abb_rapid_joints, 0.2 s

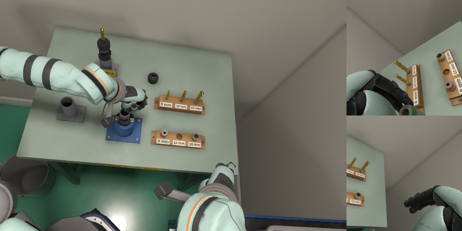R joints 142 63 -79 111 -115 111 -137, 423 -74 356, 0 0 -100, 100 0 0, 81, tips 13 -10 103, 18 89 104, 3 90 105. L joints 98 86 -66 122 107 -77 64, 495 205 195, 1 0 -100, -93 37 -1, 17, tips 13 -24 104, 18 -54 105, 3 -54 105. Torso joints 190. Base. Camera 250 -2 875, 41 14 -90, 66 -73 18
T_ROB_R: MoveAbsJ [142.0,63.1,-78.6,110.7,-114.9,111.3,-137.0], vmax, fine, tool0;
T_ROB_R: g_MoveTo 80.6;
T_ROB_R: Set_thumb [12.6,-10.3,103.3];
T_ROB_R: Set_index [17.8,89.0,104.3];
T_ROB_R: Set_middle [3.4,89.6,105.3];
T_ROB_L: MoveAbsJ [98.3,86.3,-66.1,122.2,107.4,-77.2,64.5], vmax, fine, tool0;
T_ROB_L: g_MoveTo 17.0;
T_ROB_L: Set_thumb [13.1,-24.3,104.2];
T_ROB_L: Set_index [17.9,-54.2,104.8];
T_ROB_L: Set_middle [3.5,-53.7,105.4];
Set_torso [190.5];
Set_base [0.0,0.0,0.0];

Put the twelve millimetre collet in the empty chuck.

T_ROB_R: MoveAbsJ [141.9,63.1,-78.7,110.6,-114.9,111.2,-137.1], vmax, fine, tool0;
T_ROB_L: MoveAbsJ [96.5,90.9,-64.6,123.2,111.1,-74.9,57.3], vmax, fine, tool0;
T_ROB_L: g_MoveTo 2.2;
T_ROB_L: Set_thumb [13.2,-36.4,100.5];
T_ROB_L: Set_index [17.4,-46.6,102.7];
T_ROB_L: Set_middle [3.9,-48.1,103.2];
Set_base [0.2,0.1,0.0];
